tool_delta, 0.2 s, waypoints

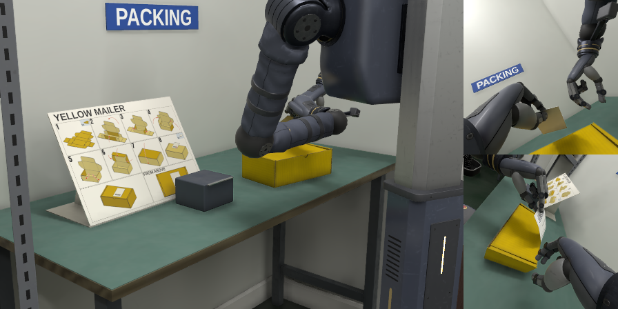R 271 337 1865, -3 100 -2, -87 -3 -49, 26, tips 15 27 124, 24 67 125, 6 67 125, -10 40 66, -22 39 59. L 203 292 1734, -31 55 77, 37 82 -44, 0, tips 15 -41 124, 17 -53 126, 6 -44 67, -10 -42 59, -21 -41 54. Base. Camera 486, 0 23 97, 100 0 0

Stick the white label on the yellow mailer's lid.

R500501500500500500499t499500500i500500500m500500500r500500500l500500500 L503499502500501500501t500494498i501505499m500500501r500500500l500500500
